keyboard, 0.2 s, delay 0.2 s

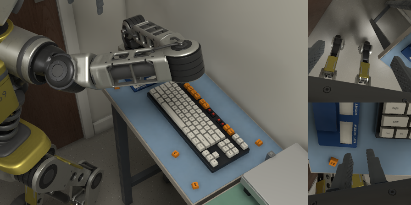R -54 957 955, -1 100 0, 74 0 -67, 24. L -228 819 1164, 0 100 0, 87 0 -50, 110. Base. Camera 1025, 0 75 66, 100 0 0

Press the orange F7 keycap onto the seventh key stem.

R> a20 f10 w7 q17
